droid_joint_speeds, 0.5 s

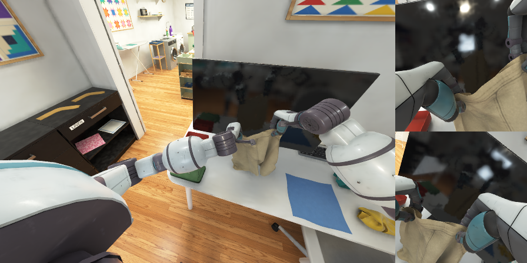R joints 56 40 -47 116 39 -79 35, 676 -100 643, 14 2 -99, 93 35 14, 0, tips 24 54 150, 26 73 155, 6 65 151. L joints 37 32 -48 121 -3 -76 87, 661 41 557, 44 -33 -84, -87 -38 -31, 0, tips 20 -53 151, 28 -71 155, 5 -67 153. Torso joints 569. Base. Head 25 43. Camera 101 36 1080, 66 31 -68, 43 -90 0

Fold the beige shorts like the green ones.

[0.06, -0.01, 0.00, -0.19, 0.13, 0.12, -0.25, 1.00, 0.000, 0.000, 0.000, 0.001, -0.002, -0.002, 0.001, -0.002, 0.001, 0.38, 0.09, -0.08, -0.12, 0.56, -0.02, -0.56, 1.00, 0.000, 0.000, 0.000, 0.000, 0.000, 0.000, 0.000, 0.000, 0.000, 0.000, 0.000, 0.000, 0.000, 0.00, 0.00]
